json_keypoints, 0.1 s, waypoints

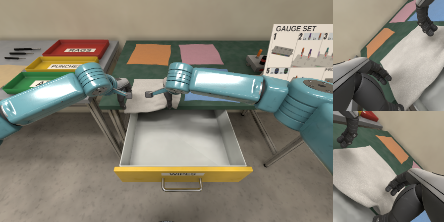R 592 -7 896, 7 1 -100, 99 9 7, 58, tips 15 12 124, 21 85 126, 4 86 125. L 588 167 895, 7 0 -100, -99 8 -7, 57, tips 15 -12 124, 21 -83 125, 4 -86 125. Base. Head 0 49. Camera 166 1 1309, 66 0 -75, 0 -100 0
{"right": {"points": [584.1, -8.0, 1015.6, 553.4, -10.5, 893.1, 631.4, -3.4, 898.6], "thumb": [15.1, 11.9, 124.5], "index": [21.3, 84.6, 125.6], "middle": [3.8, 86.2, 125.3]}, "left": {"points": [580.2, 167.6, 1015.0, 549.9, 170.1, 892.6, 627.0, 164.0, 897.9], "thumb": [15.2, -12.0, 124.3], "index": [21.1, -83.5, 125.4], "middle": [4.1, -85.6, 125.2]}, "base": [0.0, 0.0, 0.000], "head": [0.001, 0.851]}

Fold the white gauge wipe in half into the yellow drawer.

{"right": {"points": [603.1, -18.5, 1015.5, 576.8, -20.2, 893.1, 648.1, -13.7, 898.7], "thumb": [15.1, 15.9, 124.5], "index": [21.3, 80.6, 125.6], "middle": [3.8, 81.2, 125.3]}, "left": {"points": [599.1, 157.4, 1014.9, 573.3, 159.9, 892.5, 643.6, 154.3, 898.0], "thumb": [15.2, -16.0, 124.3], "index": [20.4, -77.8, 125.3], "middle": [4.1, -80.6, 125.2]}, "head": [-0.007, 0.851]}
